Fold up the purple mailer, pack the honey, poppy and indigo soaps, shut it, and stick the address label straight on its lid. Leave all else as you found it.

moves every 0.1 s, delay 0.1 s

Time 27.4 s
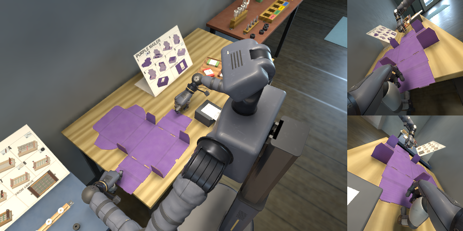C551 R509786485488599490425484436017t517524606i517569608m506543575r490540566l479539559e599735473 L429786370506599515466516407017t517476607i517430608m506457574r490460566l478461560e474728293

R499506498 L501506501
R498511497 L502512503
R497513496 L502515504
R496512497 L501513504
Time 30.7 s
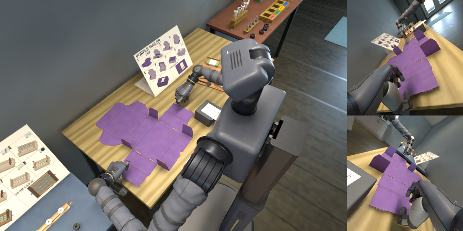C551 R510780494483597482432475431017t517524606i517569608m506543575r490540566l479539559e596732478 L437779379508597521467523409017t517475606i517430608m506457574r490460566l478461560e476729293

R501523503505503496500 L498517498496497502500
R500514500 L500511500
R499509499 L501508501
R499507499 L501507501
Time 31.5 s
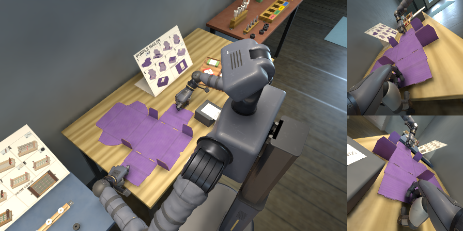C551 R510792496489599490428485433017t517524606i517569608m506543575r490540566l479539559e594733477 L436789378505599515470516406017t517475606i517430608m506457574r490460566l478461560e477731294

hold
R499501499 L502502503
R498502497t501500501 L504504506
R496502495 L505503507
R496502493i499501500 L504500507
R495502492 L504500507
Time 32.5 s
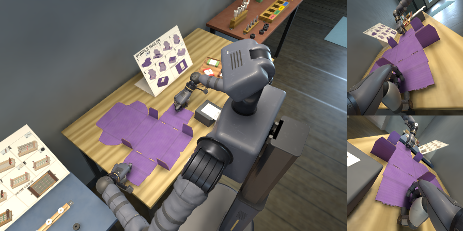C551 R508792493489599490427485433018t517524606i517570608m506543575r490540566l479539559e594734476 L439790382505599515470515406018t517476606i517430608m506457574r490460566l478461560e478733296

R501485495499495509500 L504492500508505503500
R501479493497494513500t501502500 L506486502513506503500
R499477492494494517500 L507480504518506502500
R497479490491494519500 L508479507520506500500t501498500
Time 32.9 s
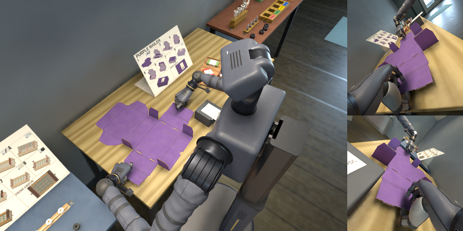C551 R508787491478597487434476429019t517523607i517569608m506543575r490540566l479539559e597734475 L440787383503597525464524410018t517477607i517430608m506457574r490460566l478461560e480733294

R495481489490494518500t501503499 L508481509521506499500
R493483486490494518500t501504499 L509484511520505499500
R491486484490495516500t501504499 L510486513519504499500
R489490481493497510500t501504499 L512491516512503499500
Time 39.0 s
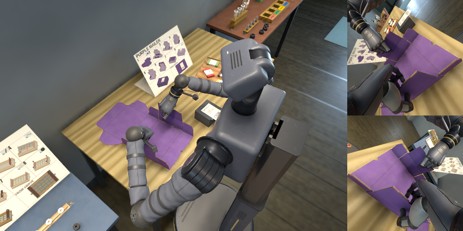C551 R489762460485596524447512416020t517519606i518566607m507544567r490541561l478540554e581735476 L460762414472596504447488416021t516481606i518434607m507456568r490459560l478460553e469735319

Rt500494499m500500505r500499503 Lt500505498m500500505r500500502l500500503
Rt501497498r500500502l500500502 Lt500503498m500499504r500500502l501500502
Rr500500502l501500502 Lt501502498
Rt501500497 Lt501501497r500500502
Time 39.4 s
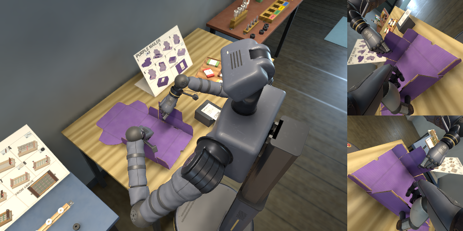C551 R489762460485596524447512416027t516515607i517570607m507543574r490540565l478539557e581735476 L459762414472596504447488416026t516485607i517431607m507456574r490458563l479461558e469735319

Rr500500501l500500502 Ll500500501
Rt501500497l500500502 Lt500500497
Lr500501501
Rt500499498 Lt500501498
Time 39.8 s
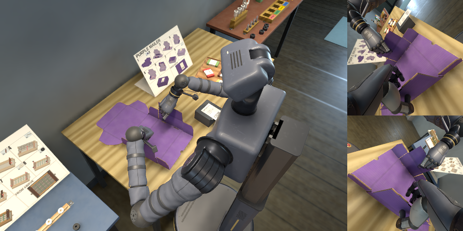C551 R489762460485596524447512416024t518517606i517570607m507543574r490540566l478539559e581735476 L459762414472596504447488416024t517483606i517431607m507456574r490458565l479461559e469735319

Lt500501498
Rt499499498
hold
hold
hold
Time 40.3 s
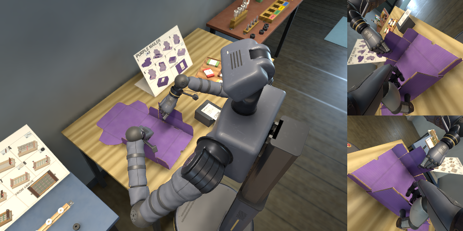C551 R489762460485596524447512416023t517519606i517570607m507543574r490540566l479539560e581735476 L459762414472596504447488416023t517482606i517431607m507456574r490459566l479461559e469735319

hold
hold
hold
hold
hold
Lt501501499
hold
Rt500499499
Lt501501499
Rt501498499
hold
hold
Rt501499499
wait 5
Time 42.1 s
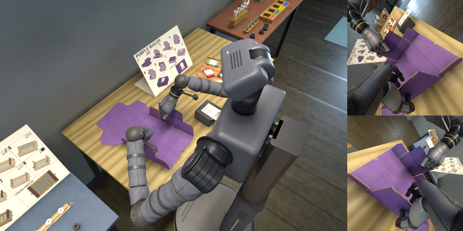C551 R489762460485596524447512416023t519518606i517570607m507543574r490540566l479539560e581735476 L459762414472596504447488416023t519482606i517431607m507456574r490459566l479461559e469735319

hold
hold
hold
hold
Rt500500499
hold
hold
Rt499499499
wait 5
R500499501 L500499499
R503494505497500502500 L497494495503500498500
R507489510495500504500 L494489490506500497500
R508487512494500505500 L492487487507500496500
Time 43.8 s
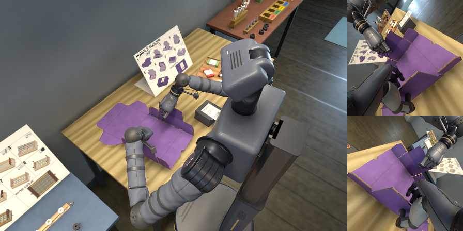C551 R489761462483596521447509416023t519519606i517570607m507543574r490540566l479539560e582735477 L459761413474596507446492416023t519482606i517431607m507456574r490459566l479461559e469734318

R508487511492501503500 L493486487506499494500
R504486509487505496500 L494487488503495488500
R499486504484509488500 L498488489499492482500
R489492489486510488500t498499500 L507491488497493482500t498500500
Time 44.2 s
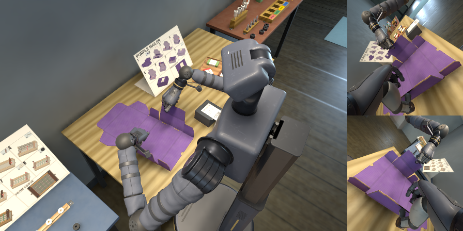C551 R492755465485599507442496418023t518519606i517570607m507543574r490540566l479539560e586733479 L457755407487598512450504413023t519482606i517431607m507456574r490459566l479461559e469732310

R480500473491509491500t499501500 L518494486497495485500t498499500
R475508462497507494500t499503500e470514482 L531501484498498491500t499497500
R474515457501505497500t500505500 L539508484499502498500t500495500
R476526459503503498500t500505500 L539515487500504503500
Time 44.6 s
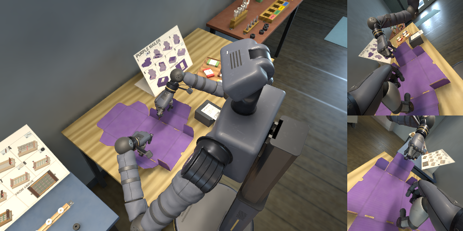C551 R484756453497600497432496427021t517521606i517570607m507543574r490540566l479539560e574736476 L467754401504600509457510410021t517480606i517431607m507456574r490459566l479461559e471733306

R480535465504501497500 L534519490501504505500t500497500
R485543472504500497500 L527523492502504506500
R488547476504499497500 L521525493502504507500
R491548478504498497500 L517526494502505508500
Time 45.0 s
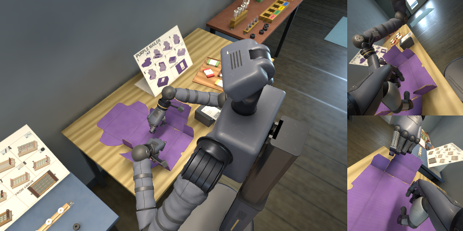C551 R476773439502600502431503427017t517525606i517570607m507543574r490540566l479539560e566741467 L480763397497599510451508413017t517476606i517431607m507456574r490459566l479461559e479735298

R492543481504498497500 L514523495502504507500
R495528488 L509515497502502505500
R497512495 L504508499
L502503500
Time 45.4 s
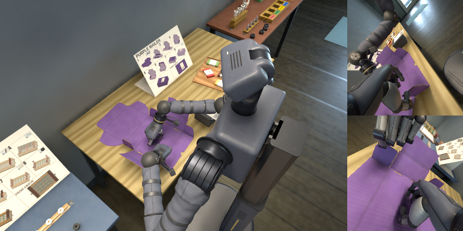C551 R473788432506600506433509426017t517525606i517570607m507543574r490540566l479539560e562744460 L485771395489598514446505416017t517476606i517431607m507456574r490459566l479461559e485735293

hold
R501500500
hold
R500500500
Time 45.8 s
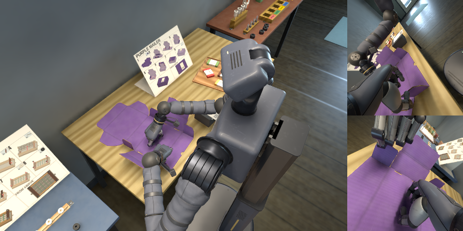C551 R473788432506600506433508426017t517525606i517570607m507543574r490540566l479539560e562744459 L485772395489598514446505416017t517476606i517431607m507456574r490459566l479461559e486735293

hold
R501502501 L500503498t500496500i500505500
R502506500 L500509495
R504510499 L500514493i500505500
R504511499 L500515493t500498500i500505500e508500494
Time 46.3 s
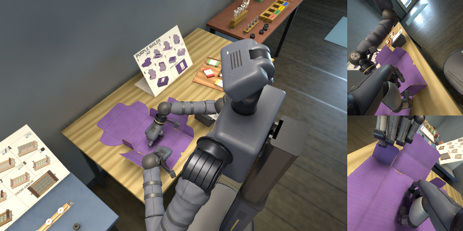C551 R473790432506600506433508426017t517525606i517570607m507543574r490540566l479539560e562744459 L485774394489598513446505416012t517472606i517435607m507456574r490459566l479461559e486735291

R503509500 L501511495t500498500i500505500
R502506500 L501505499t500498500i500505500
L501501502t500497500i500505500
R502506501i500500502 L501500504t500496500i500505500
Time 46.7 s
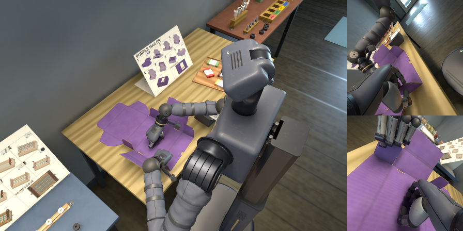C551 R474792431505600506433507426017t517525606i517569606m507543574r490540566l479539560e563744459 L485778392489598514446505416006t517470606i518441608m507456574r490459566l479461559e489735290

R502507501 L502500504t500496500i500505500
R502508501 L502500503t501496500i501505500
R503509501i499502503 L501500503i501505500
R503509501i499502504 L501500503t500497500
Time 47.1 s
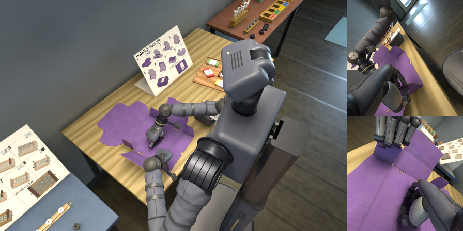C551 R474792431504600505433507426016t517525606i517568606m507543574r490540566l479539560e563745458 L486778393489598514446505416000t518465606i519447608m507456574r490459566l479461559e489736291

R503510501i499503504 L501500503t500501500i500501500
R503511501i499503505 L501500503t501494497i501506496m500500499r500500499l500500499
Ri499504505 L497499505499500499500t502487492i503512491m500500497r500500497l500500497
R504511502i499505505 L489495509497500496500t502482488i503516487l501500497
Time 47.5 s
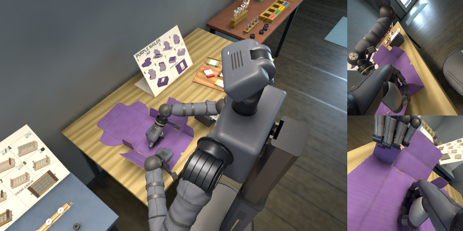C551 R473792431503600505433506426015t517525606i518567606m507543574r490540566l479539560e563745458 L487778395489598513446505416000t518464606i520449608m507456574r490459565l479461559e489737292

Ri499506505 L481493512496500493500t502483489i504515488m500500497r500500497
Ri499506506 L477495514495500492500t502481488i504517487m500500497r500500497l501499498
Ri499507506 L476498514495500493500t502481489m500500497l501500498
R503512501502499497500i498507506 L476501515495500493500m500500497r499500497l500500498
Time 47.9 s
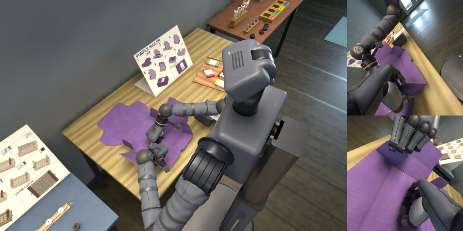C551 R474792431503600505432506426016t517525606i517568606m507543574r490540566l479539560e564745458 L481775399498600507446505416000t519463606i519449607m507456569r491459561l479460555e483737299

R503512501 L475505514495500493500m500500497l500500498
Ri498507506 L476508514496500493500m500500497r500499497l500500498
Ri498508506 L477512513496500493500
L479515512495500492500m500500497r500499498l500499498
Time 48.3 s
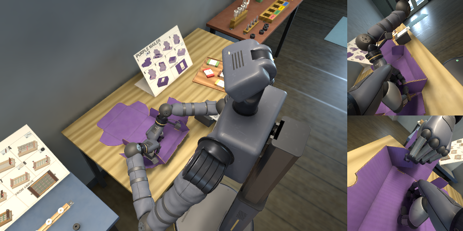C551 R474792431503600505433506426016t517525606i517568607m507543574r490540566l479539560e563745458 L473776404509600501447505416000t519463606i519449608m507456566r490459558l479460553e476738310

Ri498509506 L482517510495500492500
L485518508496500493500
L489516506497500495500m500499499r499499499l500499499
Ri498510506 L493512503
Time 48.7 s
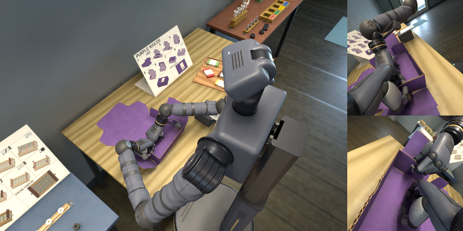C551 R474792431503600505433506426016t517525606i517568607m507543574r490540566l479539560e563745459 L466781408519598495447506415000t518463606i519449608m507456563r490458556l478459551e472737319

L496507501499500499500
Ri498511506
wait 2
L498501501
Ri498511507
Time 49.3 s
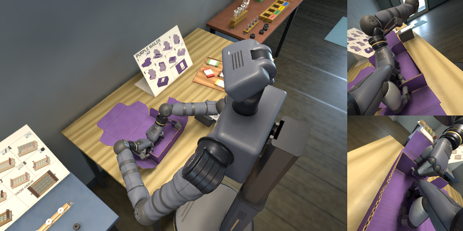C551 R474792431503600505433506426016t517525606i517568607m507543574r490540566l479539560e564745459 L466783409521598493447506415000t518463606i519449608m507455563r489458556l478459551e472737322

Ri498512507
hold
L498501501
hold
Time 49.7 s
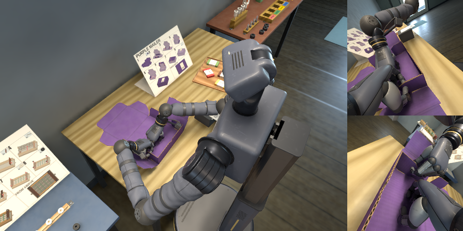C551 R474792431503600505433506426016t517525606i517569607m507543574r490540566l479539560e564745459 L466782409521598493447505415000t518463606i519449608m507455563r489458556l478459551e472737322

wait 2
Ri498512506 Lt501487493i503513491
Ri498513506 Lt500496498i501504498
Lt500501500i500499500
Lt500503500i500498500
Lt500504500i499496500
